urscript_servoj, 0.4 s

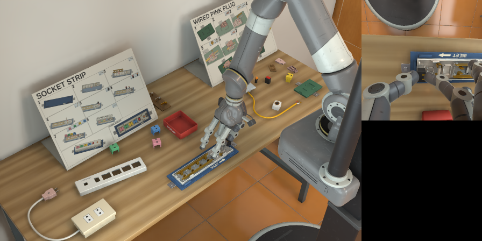R joints -14 32 6 136 4 13 -85, 396 149 55, -1 8 -100, -8 99 9, 9, tips 0 -17 174, 30 96 176, 0 14 177, -30 95 176. Torso joints 811. Base. Camera -527 1008 1318, 60 -42 -68, -58 -82 0
servoj([-0.2486, 0.5551, 0.1118, 2.3698, 0.0635, 0.2321, -1.4832])
rq_move(241)
set_thumb([0.000, -0.017, 0.174])
set_index([0.030, 0.096, 0.176])
set_middle([0.000, 0.014, 0.177])
set_ring([-0.030, 0.095, 0.176])
set_torso([0.811])
set_base([0.000, 0.000, 0.0000])

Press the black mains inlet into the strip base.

servoj([-0.2636, 0.5734, 0.1019, 2.3691, 0.0622, 0.2051, -1.4723])
rq_move(255)
set_thumb([0.000, 0.012, 0.158])
set_middle([0.000, -0.032, 0.147])
set_base([0.000, 0.000, -0.0001])
